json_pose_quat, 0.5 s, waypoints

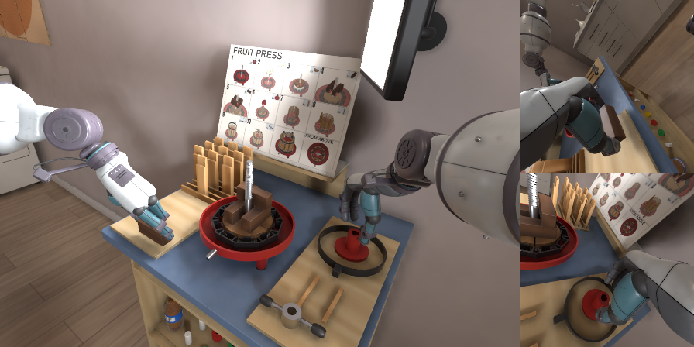R 837 -95 86, 0 0 -100, 66 75 0, 60, tips 22 18 153, 30 98 155, 6 99 155. L 544 260 68, 36 1 -93, -7 100 -1, 52, tips 22 -9 154, 21 -107 155, 9 -54 85. Base. Camera 273 -244 489, 70 54 -47, 63 -78 5
{"right": {"position": [0.837, -0.095, 0.086], "rotation": [0.001, 0.351, 0.936, 0.002], "gripper": 0.060, "thumb": [0.022, 0.018, 0.153], "index": [0.030, 0.098, 0.155], "middle": [0.006, 0.099, 0.155]}, "left": {"position": [0.544, 0.260, 0.068], "rotation": [0.181, -0.034, 0.983, 0.001], "gripper": 0.052, "thumb": [0.022, -0.009, 0.154], "index": [0.021, -0.107, 0.155], "middle": [0.009, -0.054, 0.085]}, "base": [0.000, 0.000, 0.000]}

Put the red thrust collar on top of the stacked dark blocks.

{"right": {"position": [0.838, -0.095, 0.085], "thumb": [0.022, 0.017, 0.153]}, "left": {"position": [0.607, 0.169, 0.149], "rotation": [0.180, -0.034, 0.983, 0.001], "gripper": 0.037, "thumb": [0.022, -0.026, 0.153], "index": [0.022, -0.090, 0.154], "middle": [0.009, -0.054, 0.079]}}
